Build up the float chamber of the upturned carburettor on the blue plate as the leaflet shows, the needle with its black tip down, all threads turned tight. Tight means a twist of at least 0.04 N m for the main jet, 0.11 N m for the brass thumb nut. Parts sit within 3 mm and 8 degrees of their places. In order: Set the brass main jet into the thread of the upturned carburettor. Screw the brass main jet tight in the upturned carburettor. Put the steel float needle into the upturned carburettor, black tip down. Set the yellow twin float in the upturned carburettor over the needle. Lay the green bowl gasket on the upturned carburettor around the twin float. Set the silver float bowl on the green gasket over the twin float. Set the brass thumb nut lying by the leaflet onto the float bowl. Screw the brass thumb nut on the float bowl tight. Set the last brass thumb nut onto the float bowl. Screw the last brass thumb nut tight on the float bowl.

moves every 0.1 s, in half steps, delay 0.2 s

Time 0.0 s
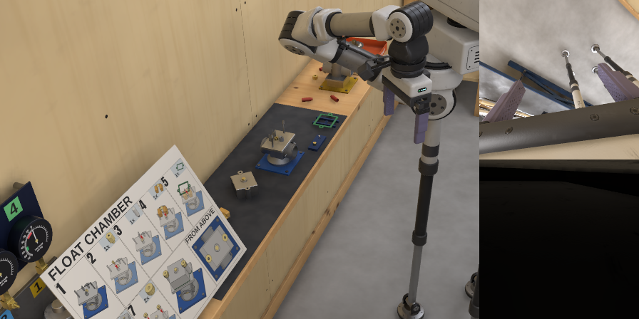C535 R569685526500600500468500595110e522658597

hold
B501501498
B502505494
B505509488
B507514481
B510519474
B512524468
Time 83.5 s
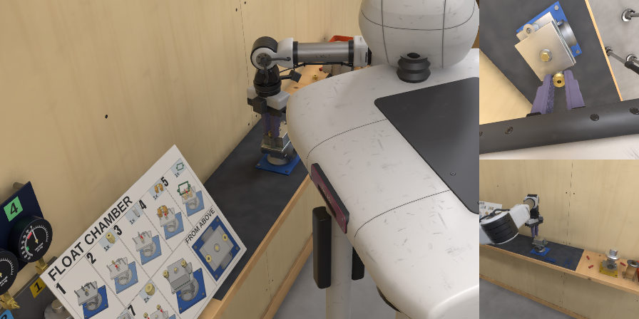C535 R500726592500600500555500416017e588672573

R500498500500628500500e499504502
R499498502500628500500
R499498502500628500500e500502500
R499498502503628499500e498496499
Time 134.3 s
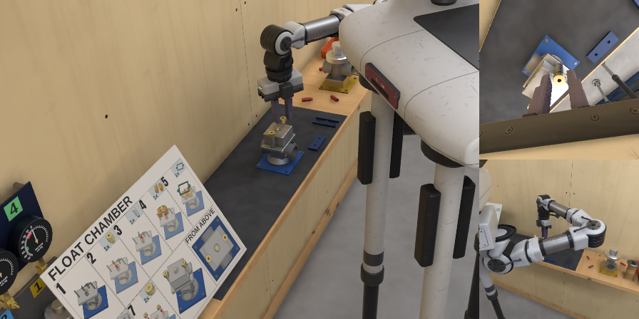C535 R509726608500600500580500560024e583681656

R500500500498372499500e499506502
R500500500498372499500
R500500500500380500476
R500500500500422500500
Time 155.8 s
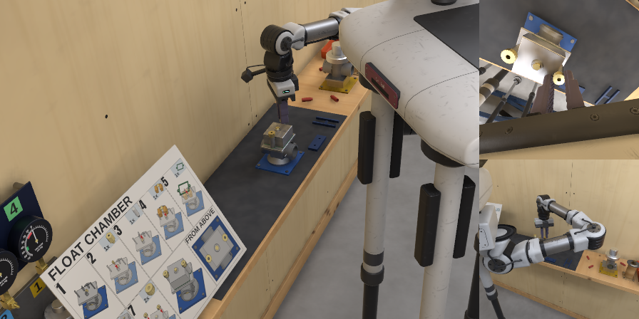C535 R509726608500600500497500600017e583681656

R499500497502620501500
R499500497500620500500
R499500497499620502500e506480492
R499500497499618502500e499506502
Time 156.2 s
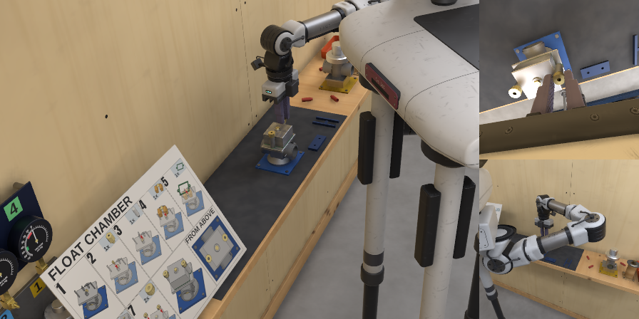C535 R509726608500600500571499570017e586670653

R498498499500618500500e499504502
R498498499500620500500e500498500
R498498499502620501500e501494498
R498500499502618501500e498508504
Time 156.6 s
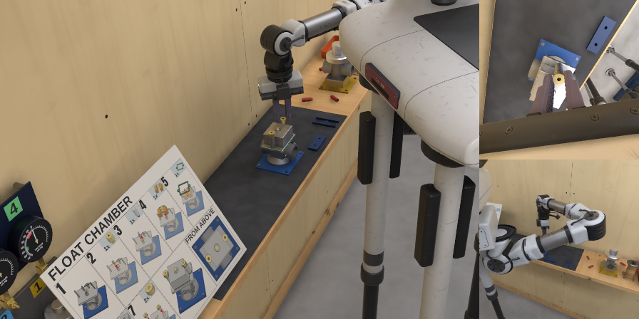C535 R509726607500600500600500495017e586670653

R500500500500618500500e503496499
R500500500500620500500e502502501
R502500501500620500500e503498499
R503500499500618500500e499506502
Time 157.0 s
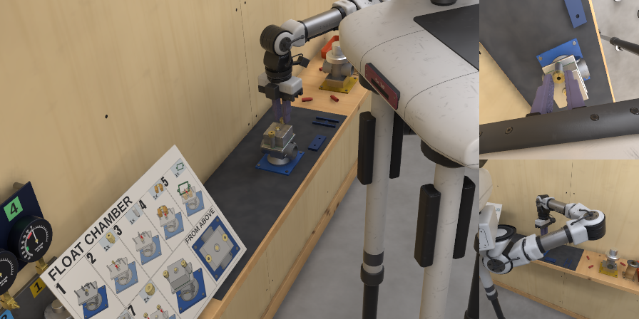C535 R508726607500600500555500417017e586670653

R503500499500618500500e501496498
R501500498500620500500e498500499
R501500498500620500500e497504501
R501500498500618500500e498500499
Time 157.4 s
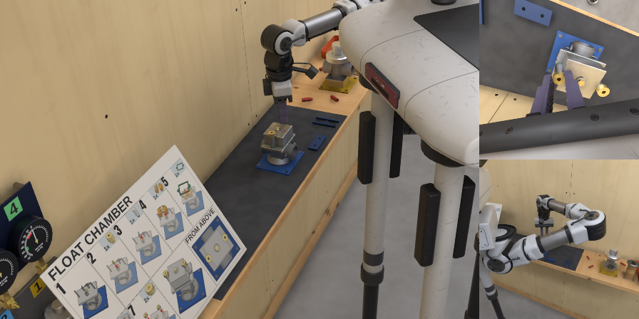C535 R508726608500600500486500401017e586670653

R499500497500618500500e498498499
R499500497500618500500e499494497
R499500497500618500500e496506503
R499500497500616500500e501496498
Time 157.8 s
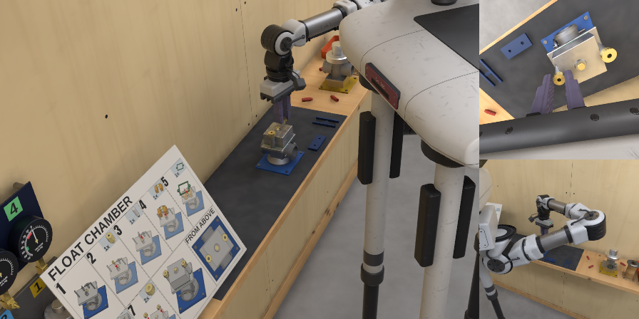C535 R509726607500600500418500443017e586670653

R498500499500602500500e498500499
R499500502500586500500e499504502
R500500500500578500500
R500500500500576500500e505476491
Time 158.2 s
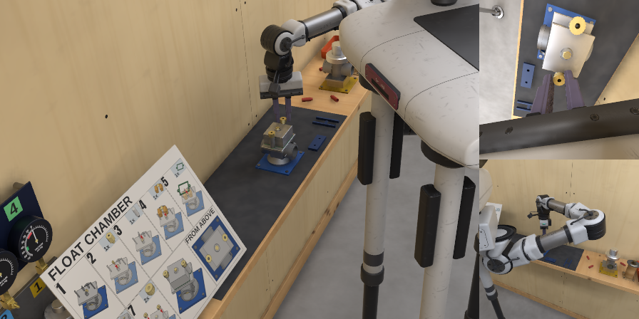C535 R509726607500600500401500511017e586671653

R500500500500576500500
R500498500500570500500
R500498500500546500500
hold
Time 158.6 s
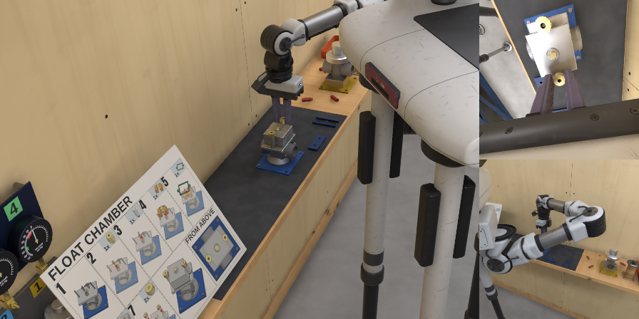C535 R508726607500600500419500559017e588665651

R500498500500504500500
hold
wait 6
R502498501500512500500
R502498501500522500500
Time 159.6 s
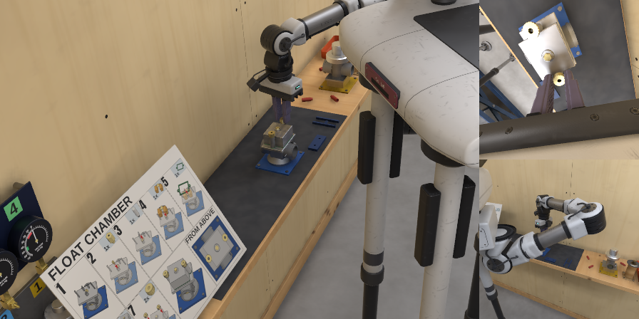C535 R508726607500600500424500565017e588664650

R500498500500518500500e502496496
R500498500
hold
hold
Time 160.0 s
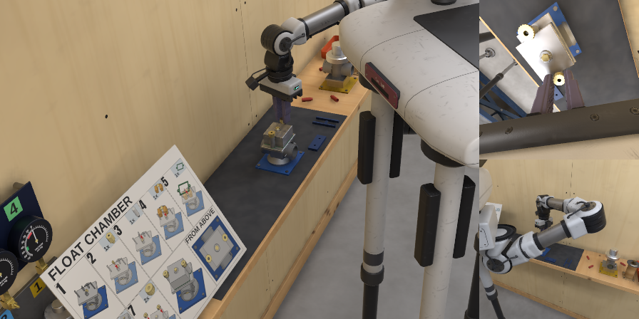C535 R509726607500600500431500572017e588663649

R500498500500502500510
R500498500500502500507
hold
hold
hold
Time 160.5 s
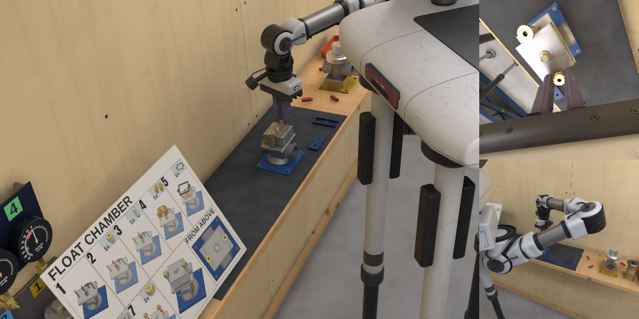C535 R509726607500600500431500573016e588663649

hold
R500498500
R500482500
R500462500500498500536e499504502
R504436505e504500500
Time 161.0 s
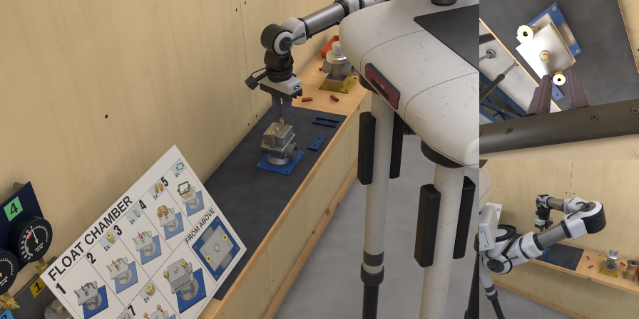C535 R509725607500600500432500573023e589662649

R508418511e512488495
R515412526e524478488
R521420536e531484489
R521442538
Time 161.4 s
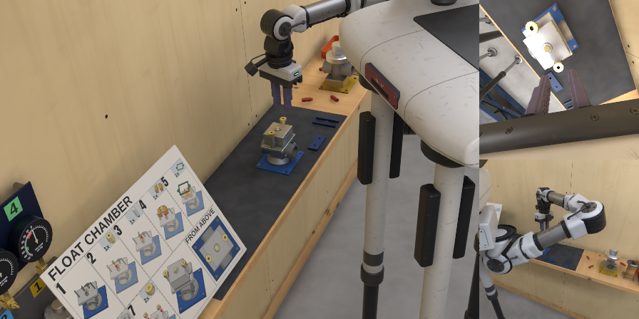C535 R509711609499600500431500572042e591660648

R516464529
R508484515
hold
hold
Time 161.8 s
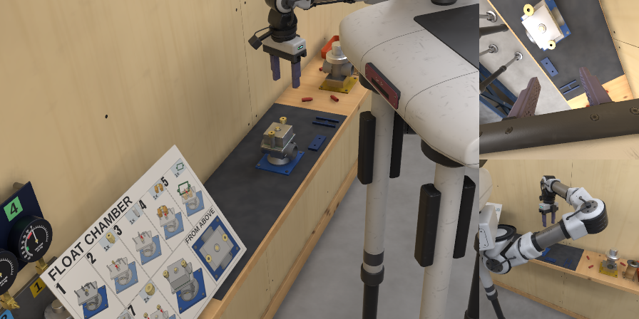C535 R513701616499600500431500573059e596659647

R500500500
hold
hold
hold
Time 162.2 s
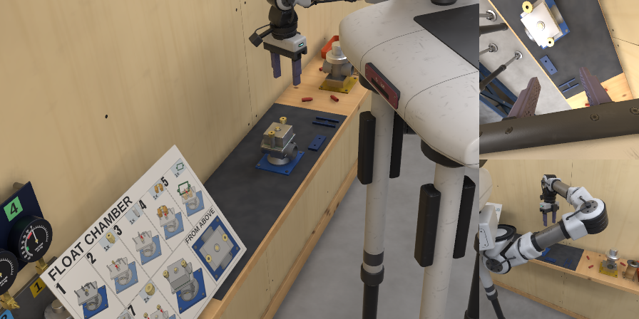C535 R513700616500600500431500573059e596659647

hold
hold
hold
hold
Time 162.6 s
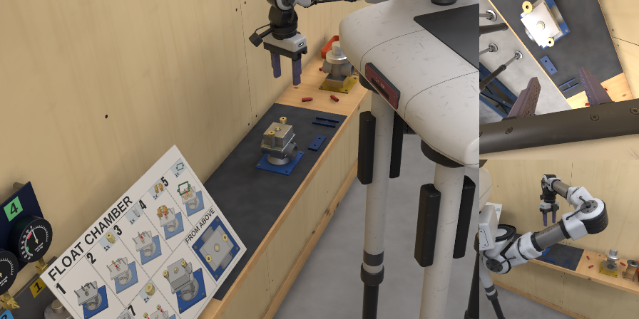C535 R513700616500600500431500573059e596659647

done
